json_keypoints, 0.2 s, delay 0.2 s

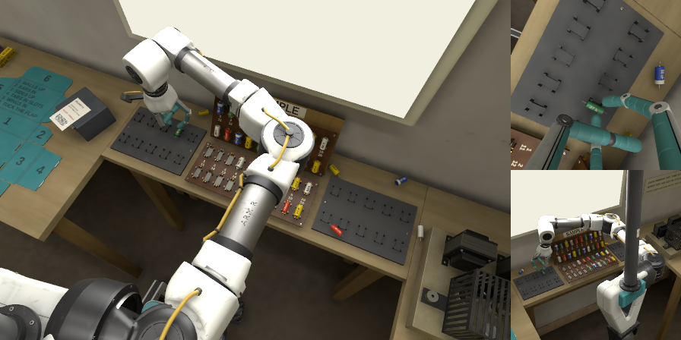R 599 64 42, 12 8 -99, 98 -16 10, 46, tips 0 53 154, 15 8 199, -15 9 199. Base. Camera 95 -334 873, 45 13 -88, 24 -97 -2
{"arm": {"points": [584.9, 54.3, 161.2, 566.8, 69.5, 39.0, 631.5, 58.9, 45.9], "thumb": [0.0, 53.1, 154.3], "index": [15.1, 8.3, 199.2], "middle": [-15.2, 9.3, 199.5]}, "base": [0.0, 0.0, 0.000]}

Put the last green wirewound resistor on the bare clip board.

{"arm": {"points": [584.7, 46.2, 150.6, 566.7, 61.6, 28.4, 631.4, 51.0, 35.4], "thumb": [0.0, 53.1, 154.2], "index": [15.7, 8.4, 199.1], "middle": [-15.0, 9.3, 199.5]}, "base": [0.0, -0.1, 0.000]}
